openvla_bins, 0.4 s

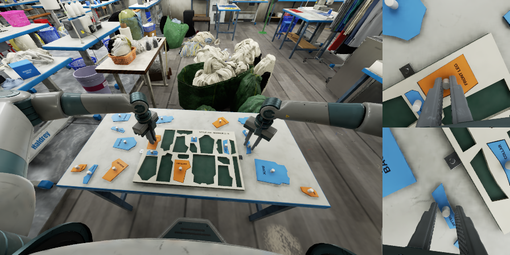R 315 96 720, 0 66 75, -71 -53 46, 32. L -211 72 730, 0 66 75, 41 -69 60, 12. Base. Head 4 49. Camera 626, 0 -66 -75

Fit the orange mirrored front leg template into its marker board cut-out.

128 128 128 130 128 128 0 128 128 128 128 128 128 49 128 128 128 128 128
